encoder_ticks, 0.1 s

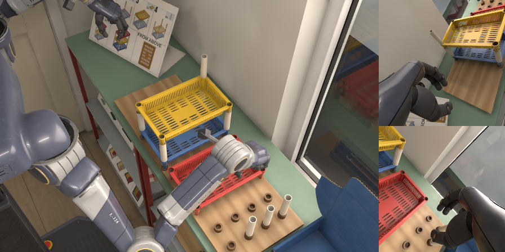R joints 66 51 -54 93 54 -82 -11, 521 -361 248, 0 0 -100, 97 24 0, 38, tips 15 20 124, 23 73 125, 6 73 125, -10 40 66, -21 39 60. L joints 75 75 -69 103 91 -78 -19, 457 280 327, 0 0 -100, -73 68 0, 32, tips 15 -23 124, 24 -70 125, 6 -70 125, -10 -40 66, -22 -39 59. Torso joints 675. Base. Camera 37 -785 1215, 36 51 -78, 82 -57 0
2804,2633,1430,3102,2661,1112,1925,38,15,20,124,23,73,125,6,73,125,-10,40,66,-21,39,60,2899,2904,1267,3219,3087,1156,1837,32,15,-23,124,24,-70,125,6,-70,125,-10,-40,66,-22,-39,59,675,0,0,2048

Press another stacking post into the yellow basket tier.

2871,2602,1430,3060,2682,1133,1816,39,15,20,124,23,73,125,6,74,125,-10,40,66,-21,39,59,2899,2904,1267,3219,3086,1156,1836,32,15,-23,124,24,-70,125,6,-70,125,-10,-40,66,-21,-39,60,675,0,0,2048
